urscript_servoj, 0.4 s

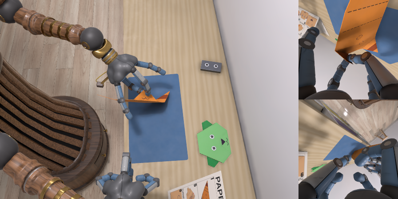R joints 52 17 -20 82 49 -115 -106, 559 -390 133, 4 71 -70, 4 70 71, 15, tips 0 0 179, 34 0 132, 0 34 132, -34 0 132. L joints -24 -6 -5 106 7 -48 -6, 618 -93 141, 64 -46 -62, -53 32 -78, 0, tips 0 9 176, 116 0 177, 0 -7 175, -116 0 177. Torso joints 559. Base. Camera 677 -626 1077, -5 47 -88, 100 -2 -6
servoj([0.9081, 0.2971, -0.3488, 1.4240, 0.8625, -2.0126, -1.8487]) # right
rq_move(236) # right
set_thumb([0.000, 0.000, 0.179]) # right
set_index([0.034, 0.000, 0.132]) # right
set_middle([0.000, 0.034, 0.132]) # right
set_ring([-0.034, 0.000, 0.132]) # right
servoj([-0.4133, -0.1038, -0.0937, 1.8449, 0.1190, -0.8428, -0.1051]) # left
rq_move(255) # left
set_thumb([0.000, 0.009, 0.176]) # left
set_index([0.116, 0.000, 0.177]) # left
set_middle([0.000, -0.007, 0.175]) # left
set_ring([-0.116, 0.000, 0.177]) # left
set_torso([0.559])
set_base([0.000, 0.000, 0.0000])

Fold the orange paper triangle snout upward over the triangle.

rq_move(235) # right
set_index([0.035, 0.000, 0.132]) # right
servoj([-0.5669, -0.1119, 0.0317, 1.8681, 0.0602, -0.8169, -0.0165]) # left
set_thumb([0.000, 0.003, 0.172]) # left
set_index([0.116, 0.000, 0.176]) # left
set_middle([-0.002, 0.001, 0.170]) # left
set_ring([-0.116, 0.000, 0.176]) # left
